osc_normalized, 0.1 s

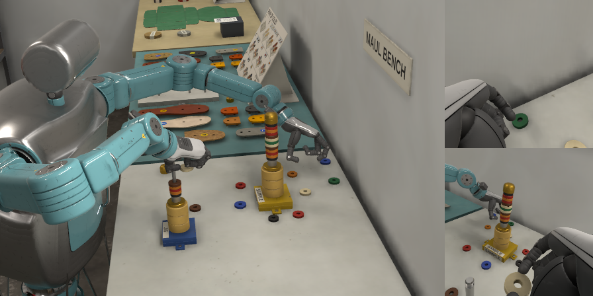R 421 10 209, -23 44 -87, 87 49 2, 16, tips 17 25 107, 18 67 108, 6 45 63. L 666 364 60, 12 -48 -87, -97 -24 -1, 32, tips 16 -15 108, 16 -79 108, 7 -44 74. Base. Camera 844 -1277 902, -23 87 -43, 97 23 -5

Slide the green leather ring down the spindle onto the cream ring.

[-0.045, 0.010, 0.034, 0.000, 0.000, 0.000, 0.97, 0.000, 0.000, 0.000, 0.000, 0.000, 0.000, 0.000, 0.000, 0.000, 0.107, 0.024, -0.054, -0.003, 0.000, 0.032, 0.35, 0.000, 0.000, 0.000, 0.000, 0.000, 0.000, 0.000, 0.000, 0.000, 0.000, 0.000, 0.000]
